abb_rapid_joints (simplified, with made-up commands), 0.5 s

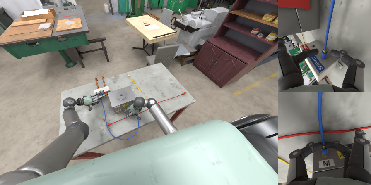R joints 0 2 -13 99 -56 -81 -27, 456 -73 17, 20 14 -97, -12 99 11, 3, tips 0 -13 127, 23 86 142, 0 8 129, -23 77 145. L joints 38 -5 67 45 -64 -84 -67, 637 199 46, 28 -72 -63, -8 64 -76, 29, tips 0 24 129, 23 -102 130, 0 -23 130, -23 -103 129. Torso joints 921. Base. Camera 124 -20 777, 55 -16 -82, -28 -96 0
T_ROB_R: MoveAbsJ [0.3,2.2,-12.9,98.8,-55.5,-81.4,-27.1], v10, fine, tool0;
T_ROB_R: g_MoveTo 3.0;
T_ROB_R: Set_thumb [0.0,-12.7,127.3];
T_ROB_R: Set_index [23.0,86.0,141.9];
T_ROB_R: Set_middle [0.0,8.0,128.5];
T_ROB_R: Set_ring [-23.0,77.4,145.1];
T_ROB_L: MoveAbsJ [38.2,-5.4,67.2,45.0,-63.5,-83.6,-67.0], v10, fine, tool0;
T_ROB_L: g_MoveTo 29.5;
T_ROB_L: Set_thumb [0.0,24.2,128.7];
T_ROB_L: Set_index [23.0,-101.7,129.7];
T_ROB_L: Set_middle [0.0,-23.0,130.4];
T_ROB_L: Set_ring [-23.0,-102.7,129.1];
Set_torso [921.2];
Set_base [0.0,0.0,0.0];

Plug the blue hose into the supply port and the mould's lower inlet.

T_ROB_R: MoveAbsJ [3.7,1.1,-12.8,95.3,-55.1,-81.5,-27.7], v40, fine, tool0;
T_ROB_R: g_MoveTo 0.0;
T_ROB_R: Set_thumb [0.0,2.8,117.3];
T_ROB_R: Set_index [23.0,85.9,141.9];
T_ROB_R: Set_middle [0.0,-16.1,111.0];
T_ROB_R: Set_ring [-23.0,77.3,145.2];
T_ROB_L: MoveAbsJ [40.3,-5.5,73.9,47.1,-70.4,-90.2,-63.3], v60, fine, tool0;
T_ROB_L: g_MoveTo 27.6;
T_ROB_L: Set_thumb [0.0,23.3,128.6];
T_ROB_L: Set_index [23.0,-102.5,129.1];
T_ROB_L: Set_middle [0.0,-22.7,130.2];
T_ROB_L: Set_ring [-23.0,-102.8,129.2];
Set_base [-0.3,-0.1,0.0];
